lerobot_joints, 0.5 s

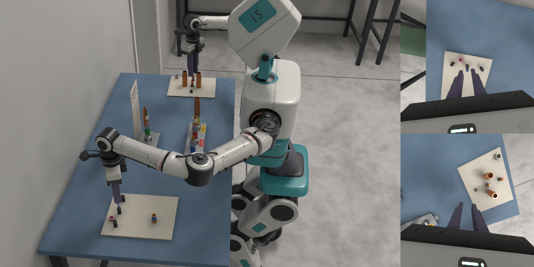R joints 119 67 -102 104 -75 101 -117, 418 -358 997, -1 1 -100, -44 -90 0, 27. L joints 100 56 -93 68 -87 97 -144, 532 446 939, 0 0 -100, 41 -91 0, 24. Torso joints 306. Base. Camera 78 1370 2008, 13 -77 -62, -98 -18 1
{"right_j1.pos": 118.6, "right_j2.pos": 67.2, "right_j3.pos": -102.3, "right_j4.pos": 103.8, "right_j5.pos": -75.4, "right_j6.pos": 101.2, "right_j7.pos": -117.0, "right_grip.pos": 21, "left_j1.pos": 99.6, "left_j2.pos": 56.3, "left_j3.pos": -92.8, "left_j4.pos": 68.1, "left_j5.pos": -87.1, "left_j6.pos": 96.7, "left_j7.pos": -144.0, "left_grip.pos": 19, "t1.pos": 306.1, "forward.pos": 0.0, "left.pos": 0.0, "turn_left.pos": 0.0}

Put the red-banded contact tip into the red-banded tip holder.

{"right_j1.pos": 113.8, "right_j2.pos": 72.4, "right_j3.pos": -102.5, "right_j4.pos": 91.1, "right_j5.pos": -82.7, "right_j6.pos": 100.2, "right_j7.pos": -141.4, "right_grip.pos": 21, "left_j1.pos": 99.5, "left_j2.pos": 56.3, "left_j3.pos": -92.8, "left_j4.pos": 68.1, "left_j5.pos": -87.1, "left_j6.pos": 96.7, "left_j7.pos": -144.0, "left_grip.pos": 19, "t1.pos": 305.9, "forward.pos": 0.2, "left.pos": 0.0, "turn_left.pos": 0.0}
